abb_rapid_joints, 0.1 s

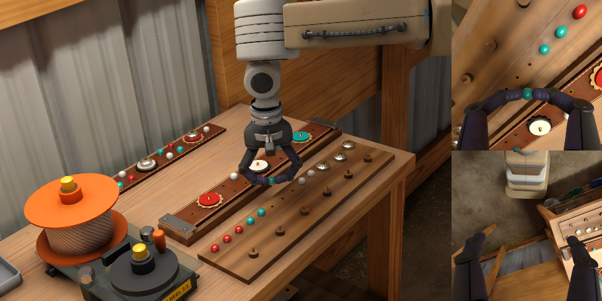R joints 136 -11 -99 92 -69 44 107, 284 16 304, 0 0 -100, 0 100 0, 126, tips 0 -74 146, 0 74 147. L joints 96 67 -118 96 -67 0 8, 337 479 41, 0 0 -100, 34 94 0, 12, tips 0 15 130, 0 -13 130. Torso joints 580. Base. Camera -618 887 717, 83 -28 -49, -37 -92 -11
T_ROB_R: MoveAbsJ [135.6,-10.7,-98.7,91.5,-69.3,43.6,107.0], vmax, fine, tool0;
T_ROB_R: g_MoveTo 126.1;
T_ROB_R: Set_thumb [0.0,-74.4,146.1];
T_ROB_R: Set_index [0.0,73.6,146.7];
T_ROB_L: MoveAbsJ [96.1,67.0,-117.9,95.8,-67.0,-0.2,8.3], vmax, fine, tool0;
T_ROB_L: g_MoveTo 11.6;
T_ROB_L: Set_thumb [0.0,15.2,129.7];
T_ROB_L: Set_index [0.0,-13.0,130.3];
Set_torso [580.2];
Set_base [0.0,0.0,0.0];

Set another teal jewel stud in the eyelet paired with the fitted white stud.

T_ROB_R: MoveAbsJ [135.6,-10.8,-98.7,91.4,-69.3,43.7,107.0], vmax, fine, tool0;
T_ROB_L: MoveAbsJ [96.1,61.4,-117.8,80.9,-67.8,6.0,0.2], vmax, fine, tool0;
T_ROB_L: g_MoveTo 0.0;
T_ROB_L: Set_thumb [0.0,12.7,128.6];
T_ROB_L: Set_index [0.0,-9.9,128.7];
